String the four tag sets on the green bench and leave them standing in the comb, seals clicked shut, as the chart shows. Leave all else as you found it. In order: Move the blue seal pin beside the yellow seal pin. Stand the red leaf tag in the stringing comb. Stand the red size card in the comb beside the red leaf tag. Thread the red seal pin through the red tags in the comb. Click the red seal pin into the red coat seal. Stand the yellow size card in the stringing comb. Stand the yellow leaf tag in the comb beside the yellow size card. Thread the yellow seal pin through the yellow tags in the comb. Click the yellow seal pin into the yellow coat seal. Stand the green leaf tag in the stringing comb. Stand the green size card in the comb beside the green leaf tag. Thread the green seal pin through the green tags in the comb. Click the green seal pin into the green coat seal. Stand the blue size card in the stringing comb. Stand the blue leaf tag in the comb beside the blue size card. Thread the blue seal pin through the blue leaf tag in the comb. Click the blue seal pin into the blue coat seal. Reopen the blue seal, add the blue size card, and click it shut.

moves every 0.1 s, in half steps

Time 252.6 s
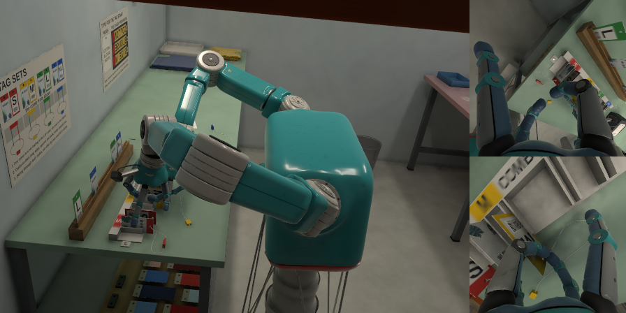C528 R461690541482598499598518509000t500495612i575500622m500506611r417500619e486605604 L456652473480596518402479504013t500513611i593500611m500487611r407500611e499585401

R502496499500504500500
R502496499500506500500
R502496499
hold
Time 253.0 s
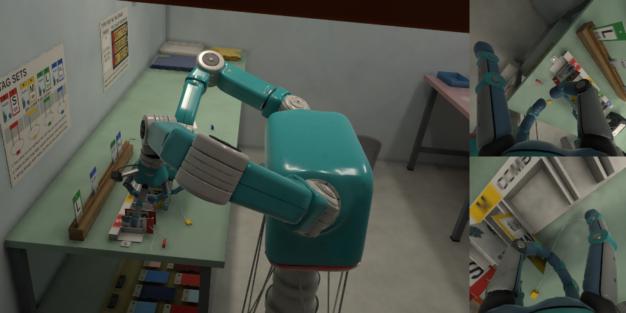C528 R461689541483598499598517507000t500495612i575500622m500506611r417500619e486605604 L456652473480596518402479504013t500513611i593500611m500487611r407500611e499585401

R504498498
R504500500
hold
R500500500
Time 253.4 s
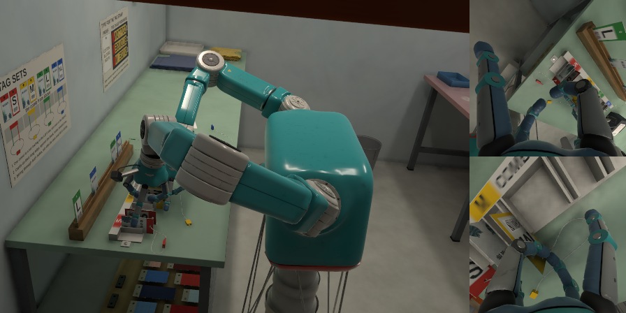C528 R462690541483598499598517507000t500495612i575500622m500506611r417500619e486605604 L456652473480596518402479504013t500513611i593500611m500487611r407500611e499585401

hold
R500498500
R500496500
hold
